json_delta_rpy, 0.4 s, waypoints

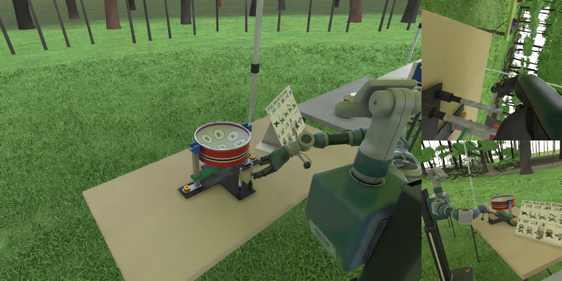R 467 56 146, 57 63 -52, -73 69 4, 96, tips 15 -12 123, 24 105 124, 6 107 125, -10 40 66, -22 39 60. Base. Camera -294 533 822, 81 -28 -52, -33 -94 -1

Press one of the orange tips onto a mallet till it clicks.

{"arm": {"position": {"x": 0.2, "y": -0.2, "z": 100.1}, "thumb": {"thumb_x": 0.0, "thumb_y": -0.1, "thumb_z": 0.1}, "index": {"index_x": -0.8, "index_y": -0.8, "index_z": 0.4}, "middle": {"middle_x": 0.1, "middle_y": 0.2, "middle_z": 0.0}, "ring": {"ring_x": -0.1, "ring_y": 0.4, "ring_z": -0.4}, "little": {"little_x": 0.2, "little_y": 0.0, "little_z": 0.1}}, "base": {"forward": -0.2, "left": 0.1, "turn_left": 0.0}}
